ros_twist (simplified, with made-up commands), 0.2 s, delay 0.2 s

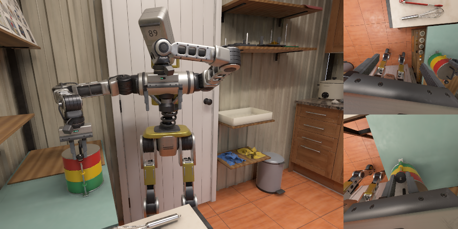R 385 -367 181, 0 0 -100, 33 -94 0, 27. L 403 -31 364, 0 0 -100, 0 -100 0, 110. Base. Camera 1109 -59 503, -97 8 -23, 9 100 -3

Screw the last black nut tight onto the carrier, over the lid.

right_twist: {linear: {x: 0.002, y: -0.002, z: -0.001}, angular: {x: -0.02, y: 0.03, z: -2.05}}
right_gripper: {position: 0.024}
left_twist: {linear: {x: 0.000, y: 0.000, z: 0.000}, angular: {x: 0.00, y: 0.00, z: 0.00}}
left_gripper: {position: 0.110}
cmd_vel: {linear: {x: 0.000, y: 0.000}, angular: {z: 0.00}}
